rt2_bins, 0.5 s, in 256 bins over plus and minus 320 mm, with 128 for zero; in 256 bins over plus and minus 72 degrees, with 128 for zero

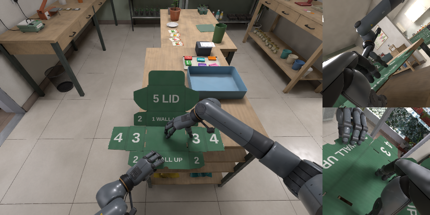R 511 -88 796, -2 5 -100, 2 100 4, 96, tips 17 -15 121, 29 105 124, 6 106 124, -18 107 121. L 367 18 784, 50 -51 -70, -48 51 -72, 38, tips 17 -20 124, 26 -74 125, 6 -74 124, -15 -74 121. Base. Head 0 49. Camera 124 0 1439, 66 0 -75, 0 -100 0

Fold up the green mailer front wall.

0 128 128 128 128 128 128 0 128 129 128 128 128 128 128 128 128 128 128 128 146 126 156 146 145 129 153 128 128 128 128 128 128 128 128 128 128 128 128 128 128 128 128 128
